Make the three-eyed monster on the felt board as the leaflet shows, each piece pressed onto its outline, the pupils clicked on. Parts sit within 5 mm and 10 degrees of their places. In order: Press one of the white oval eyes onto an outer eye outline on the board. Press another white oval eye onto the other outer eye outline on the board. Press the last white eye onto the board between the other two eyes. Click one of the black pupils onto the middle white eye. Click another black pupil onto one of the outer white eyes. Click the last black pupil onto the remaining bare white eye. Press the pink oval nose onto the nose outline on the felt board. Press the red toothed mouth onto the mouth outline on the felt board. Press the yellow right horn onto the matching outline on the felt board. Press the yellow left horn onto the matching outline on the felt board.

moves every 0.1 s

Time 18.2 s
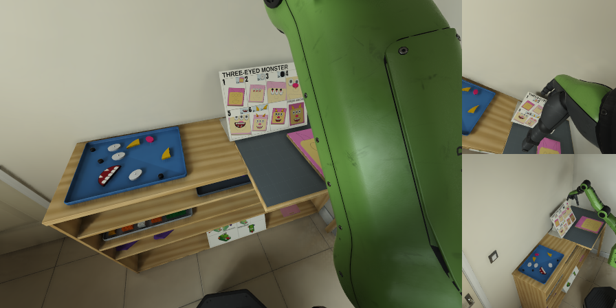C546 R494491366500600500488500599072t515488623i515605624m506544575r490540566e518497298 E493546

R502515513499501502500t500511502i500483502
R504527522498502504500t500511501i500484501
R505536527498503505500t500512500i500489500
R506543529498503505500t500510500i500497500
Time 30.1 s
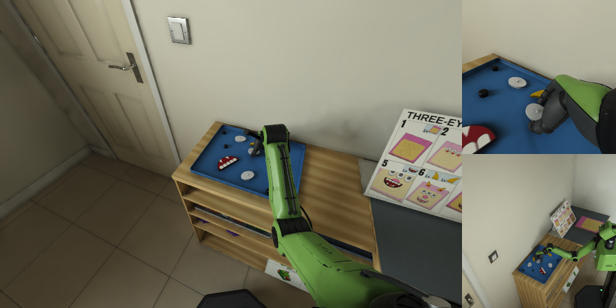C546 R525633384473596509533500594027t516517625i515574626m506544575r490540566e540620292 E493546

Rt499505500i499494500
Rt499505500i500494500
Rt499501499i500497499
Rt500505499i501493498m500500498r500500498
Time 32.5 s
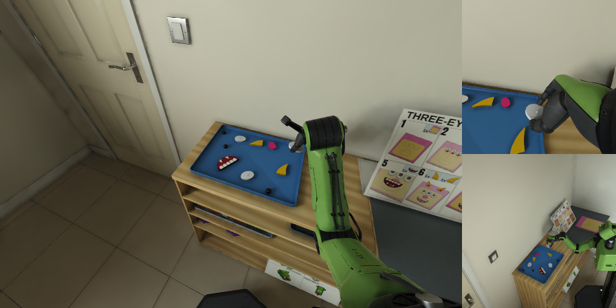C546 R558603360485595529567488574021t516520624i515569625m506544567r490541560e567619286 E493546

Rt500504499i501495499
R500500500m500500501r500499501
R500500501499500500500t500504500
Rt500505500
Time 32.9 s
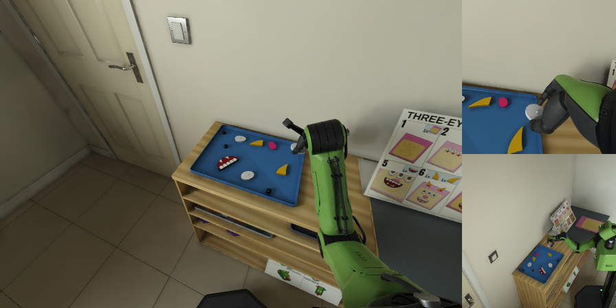C546 R558604359486594530567487573022t516520624i516569625m506544567r490541560e568620285 E493546

R500500500 B500500499
B500500494
B500500484
B500500472
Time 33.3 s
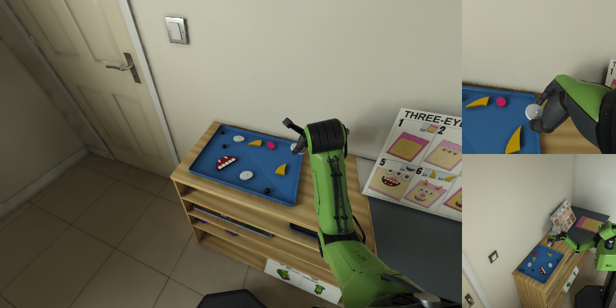C546 R558604359486595529567487573022t516520625i516569625m506544567r490541560e568619285 E493546

R501500499 B500500460
B500500450
B500500440
B501500432
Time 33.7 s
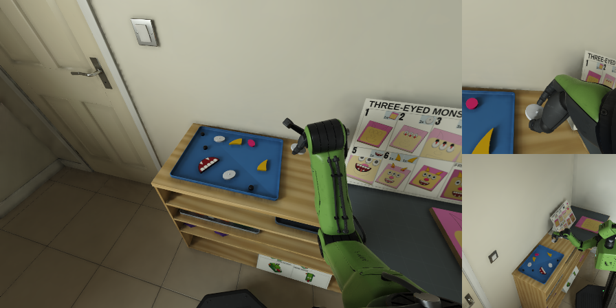C546 R559604359486595529567487573022t516520625i516569625m506544567r490541560e568619285 E493546

R501499499 B501500426
B501500421
B500500418
R500500500501500500500 B501500417
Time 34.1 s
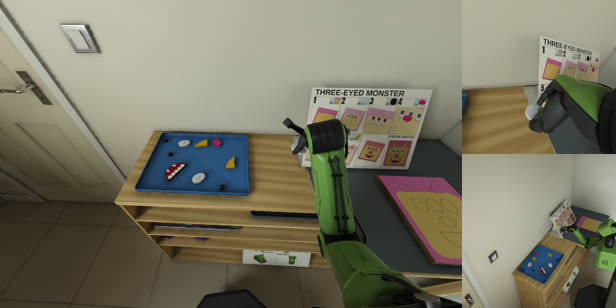C546 R559603358486595529568487573022t516520625i516569625m506544567r490541560e568619285 E493546

R500500500 B501500417
B501500419
B501500422
B501500428
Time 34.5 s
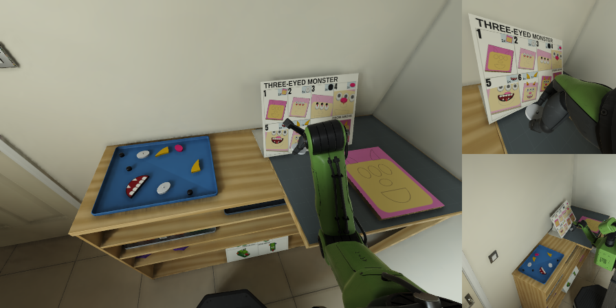C546 R559604359486594530568487573022t516520625i516569625m506544567r490541560e570620283 E493546

B501500436
B501500445
Rt502505499i500496500 B501501455
R499500500 B501501465
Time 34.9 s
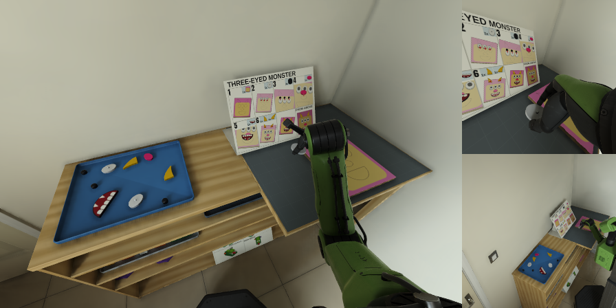C546 R559604359486594530568487573022t516520625i515569625m506544567r490541560e569620285 E493546

B500501477
B500501489
R499500501t499504500
hold
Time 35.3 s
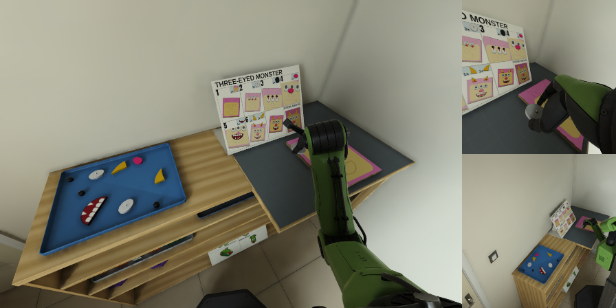C546 R558604359486594530567487573021t517521624i515570626m506544567r490541560e568620285 E493546

R499500501499500500500
hold
R500499500500500500500
hold
R500500500
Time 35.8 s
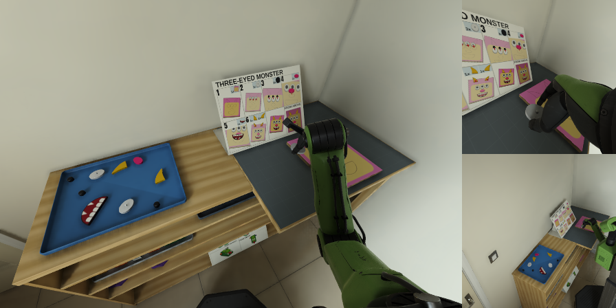C546 R558604359486594530567487573022t516520625i515570626m506544567r490541560e568619285 E493546

hold
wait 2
R508503504499503500500 B500500500
R518506509498507500500
R531511515497511500500
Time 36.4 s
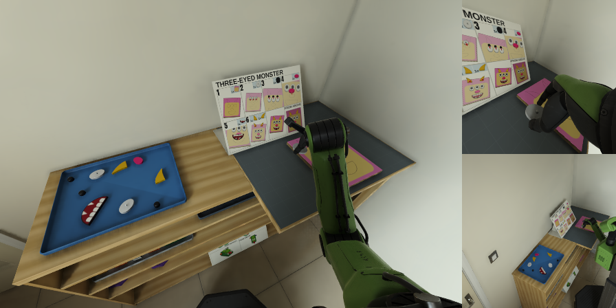C546 R561604360487595529569488571022t516520625i515570626m506544567r490541560e570619285 E493546

R540514518497514501500
R546516519497516501500
R548516519497516501500
R549517518497516501500
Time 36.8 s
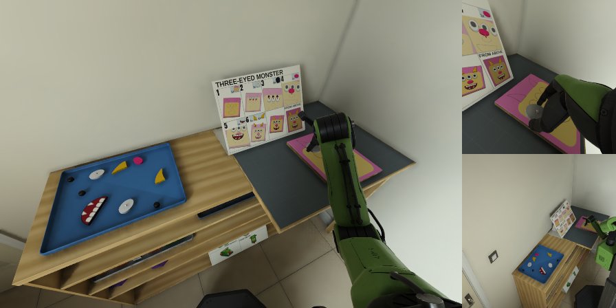C546 R579611368491596526584493554022t516520625i515570626m506544567r490541560e578614286 E493546

R547516516498515502500
R538513512499512501500t500505499i500494499
R528509507499508501500t500507499i501492499
R515504503500505500500m500500499
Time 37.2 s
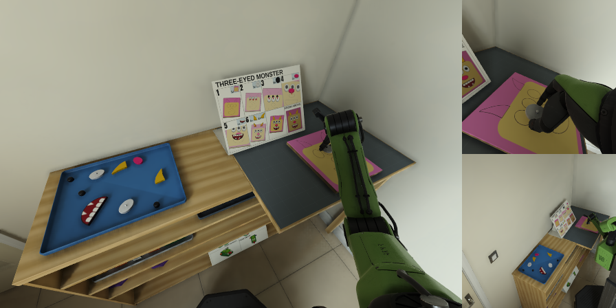C546 R595617373493597525592496539021t516520625i515569626m506544567r490541560e582609288 E493546

Rt500506499i501494499
Rm500500501
Rm500500501
R499501500500500500500
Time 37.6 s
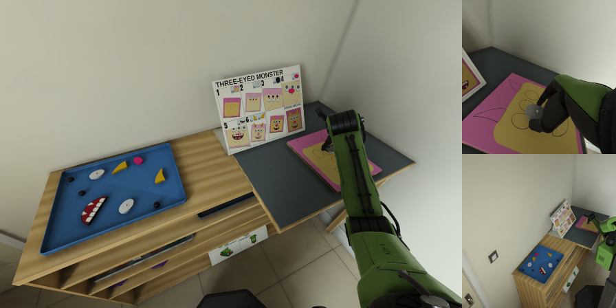C546 R596617374494597525593496538021t516520625i515569626m506544567r490541560e583609288 E493546

R497504504500499501500
R495509509500498502500
R494516513500498502500
R493522513500497503500
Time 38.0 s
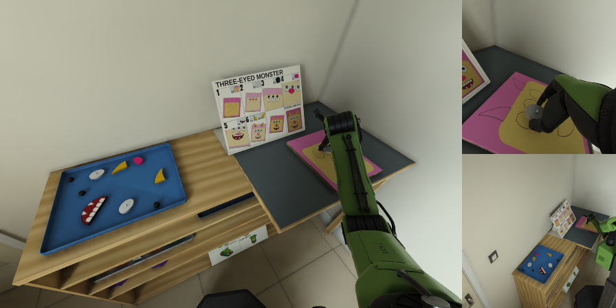C546 R595621377491596525592498539021t516520625i515569626m506544568r490541560e581610289 E493546

R495522509
R498518503
R499513500
R499510500
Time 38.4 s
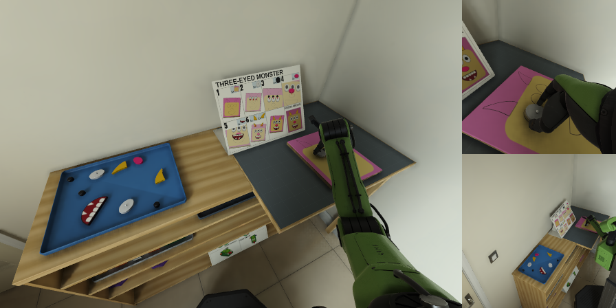C546 R593628379489596525591500541021t516520625i515569626m506544568r490541560e579612288 E493546

R499506500
R500503500500500500500
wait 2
R500501500t500504499i500495499
R500500500t500501500i500498500
R499499499t500499500i500501500
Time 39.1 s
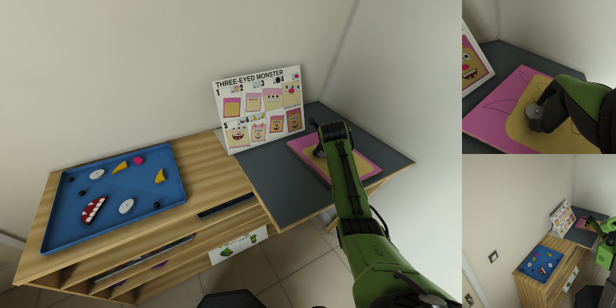C546 R593630379489596525591500541022t516520624i515569626m506544568r490541560e579612288 E493546

R498498499t500498500i500503500
R498495499t500497500i500503500
R498492500t500495500i500504500
R500491500t500497500i500506500m500500503r500499503
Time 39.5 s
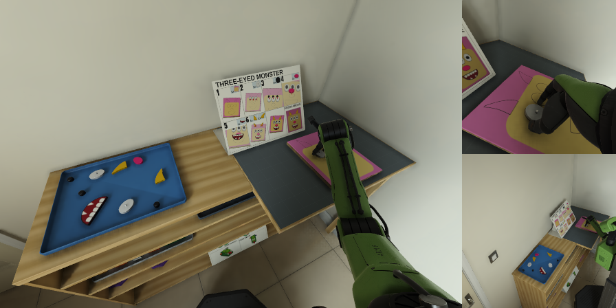C546 R593628379489596525591500541026t516518625i515573626m506544568r490541560e579612288 E493546

R501492500t499500500i500504499m500500505r500499504
Rm500500505r500500504
R501498499500500500500r500500503
Rm500500502
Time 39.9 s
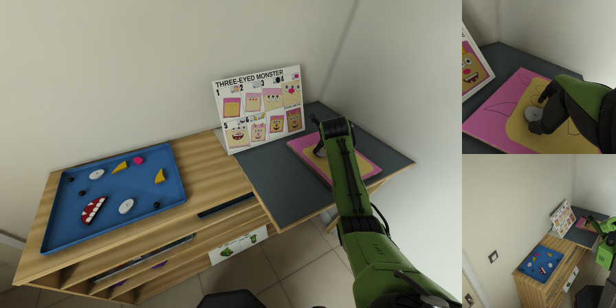C546 R593626379489596525591500541029t515517625i515577625m506544573r490540565e579611288 E493546

hold
Rt500505500i500496500
Rt500512500i500489500
Rt500512500i500489500
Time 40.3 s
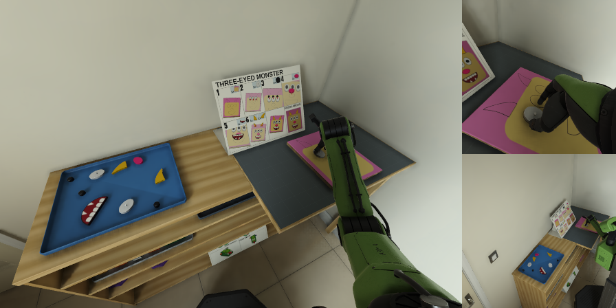C546 R593626379489596525591499541022t515521625i515573625m506544574r490540565e579611288 E493546

Rt500511500i500489500
Rt500505499i500495499
Rt501517495i502483495m500500498r500500498
Rt500503499i500497499m499500500r500500501
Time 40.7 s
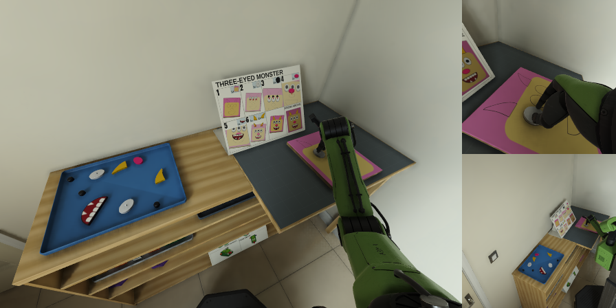C546 R593626379489596525591499541002t515534623i516560624m506544574r490540565e579611288 E493546

Rt501513496i502487496m500500498r500500499
Rt500493502i499506503m500500501r500500502
Rt500503500i500498500m501500500r501500500
Rt500492503i499507503m500500502r500500501
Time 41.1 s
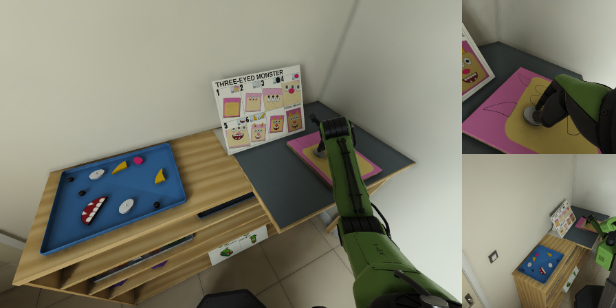C546 R593626379489596525591499541000t516538623i516556624m507544573r490540566e579611288 E493546

hold
Rt499494501
hold
hold
hold
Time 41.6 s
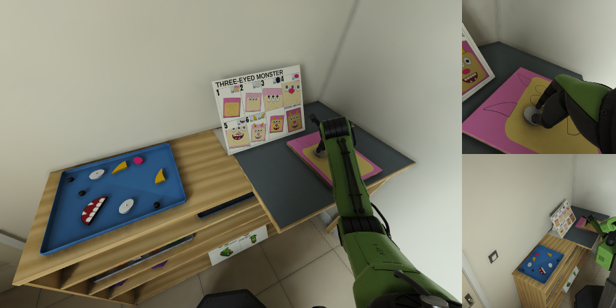C546 R593626379489596525591499541005t515532624i516561626m506544575r490540566e579611288 E493546

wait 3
R500503500
R500506500
R500509500
R501509500
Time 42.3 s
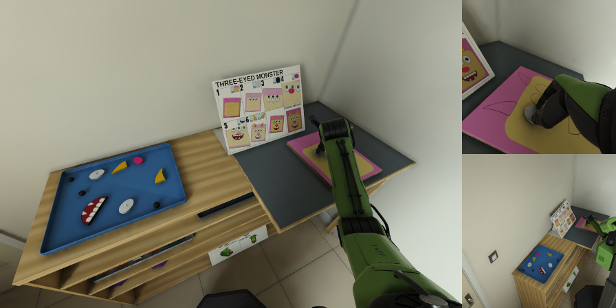C546 R593627379489596525591499541005t514532624i516561626m506544575r490540566e579612288 E493546

R502512499
R503515499t501500501
R503516499
hold
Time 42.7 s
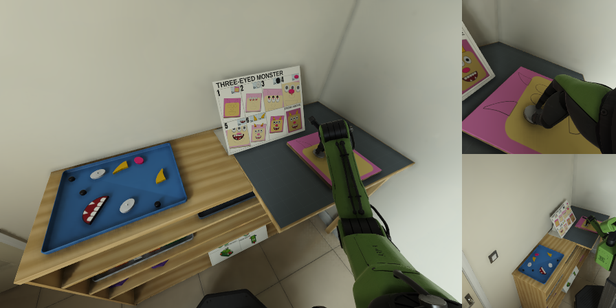C546 R594628380489596526591499541004t515533624i516561626m506544575r490540566e580612289 E493546

Ri499501499
hold
R504514500t501495501i499504500
R503505500t501484500i499512500
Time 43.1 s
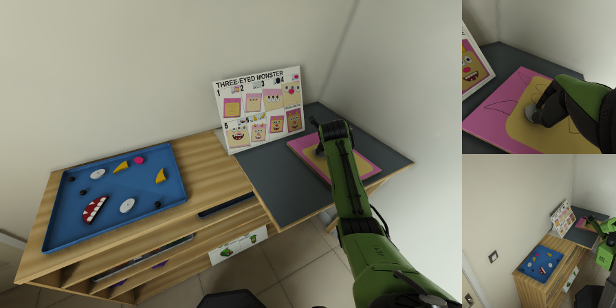C546 R594628380489596526591499541004t515534624i515562625m506544575r490540566e579612289 E493546

R502494501t501473500i499518500
R501485501t501471499i500517500
R499474499501500499500t500487499i500509500
R492466495501495497500t499501500i500502500
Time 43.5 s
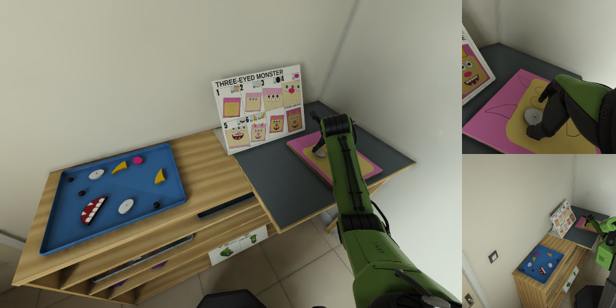C546 R593622379489596525591499541040t516507623i515580625m506544575r490540566e579610290 E493546

R486460495501490494500t499506501
R480461494501486492500
R477464493501484491500
R475468492502484491500t500501500
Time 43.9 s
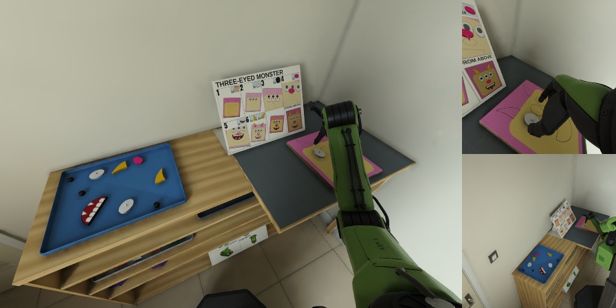C546 R586607376495597525582490556034t515513624i515580625m506544575r490540566e578608292 E493546

R474470492502484491500
R474472491502484491500
R474472492502484491500
R474473491502484491500
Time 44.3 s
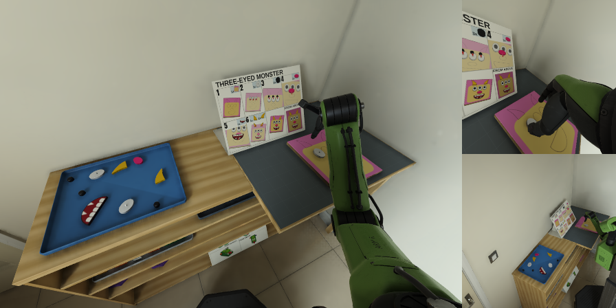C546 R576595373501596528565478573034t515513624i515580625m506544575r490540566e576609294 E493546

R473473491502484491500
R473473490502484490500
R473473490502484490500
R474474489503485490500
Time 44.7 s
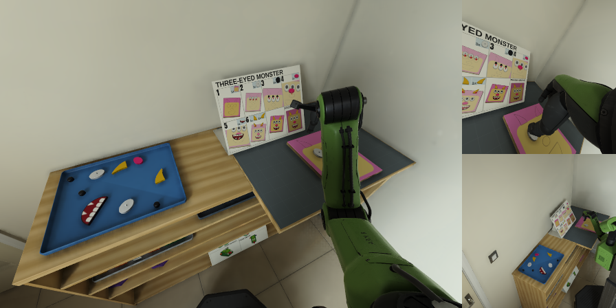C546 R566584369508594532543468584034t515513624i515580625m506544575r490540566e570608297 E493546

R475476490503486491500
R479481492502489493500
R485487495501492495500
R492494497
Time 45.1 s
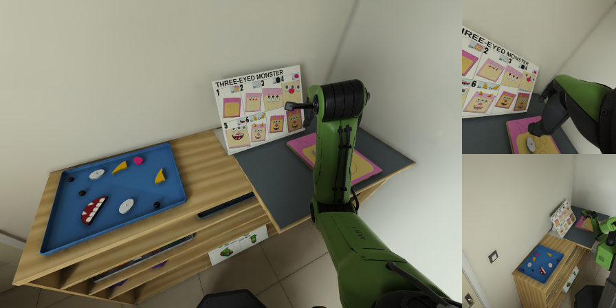C546 R558576365512592537525461589034t515513624i515580625m506544575r490540566e564607301 E493546

R497498499
R499500500500500500500
hold
R500500500
B500500505
